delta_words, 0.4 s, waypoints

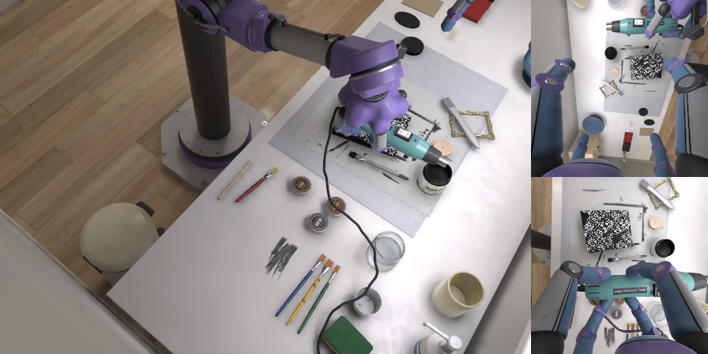R 261 823 595, 24 94 24, 22 19 -96, 49, tips 0 -35 177, 33 -4 177, -7 34 176, -34 6 176. L 466 592 685, 2 100 -4, -97 1 -23, 195, tips 0 110 179, 110 0 179, 0 -110 179, -110 0 179. Camera 1059, 2 88 48, 100 -3 0

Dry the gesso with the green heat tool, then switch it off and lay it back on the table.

R right 9 up 96 near 30 tipaway 2 cw 1 tipright 6 close 15t499518491i475520486m522477488r522478488 L right 0
